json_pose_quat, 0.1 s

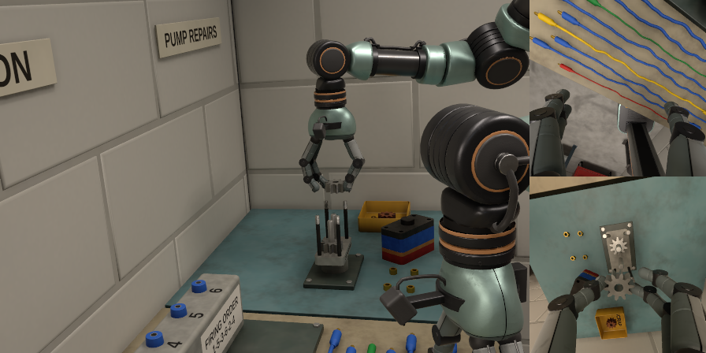R 470 -450 181, -1 0 -100, 85 -52 -1, 36, tips 0 -23 148, 12 36 147, -12 24 146. L 546 237 162, 0 0 -100, 0 -100 0, 126, tips 0 75 145, 12 -74 147, -12 -74 147. Base. Camera 789 687 521, -15 -95 -26, -98 18 -8
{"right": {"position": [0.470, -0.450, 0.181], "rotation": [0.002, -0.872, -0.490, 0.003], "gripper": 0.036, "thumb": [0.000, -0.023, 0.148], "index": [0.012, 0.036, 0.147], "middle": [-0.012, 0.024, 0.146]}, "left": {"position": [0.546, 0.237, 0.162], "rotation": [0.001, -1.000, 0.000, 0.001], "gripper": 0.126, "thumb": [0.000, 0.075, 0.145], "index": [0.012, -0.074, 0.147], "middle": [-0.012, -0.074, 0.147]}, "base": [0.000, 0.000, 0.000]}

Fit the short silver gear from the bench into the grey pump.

{"right": {"position": [0.476, -0.447, 0.159], "rotation": [-0.001, -0.863, -0.505, 0.001], "gripper": 0.022, "thumb": [0.000, -0.017, 0.146], "middle": [-0.012, 0.015, 0.143]}, "left": {"position": [0.545, 0.237, 0.162]}}
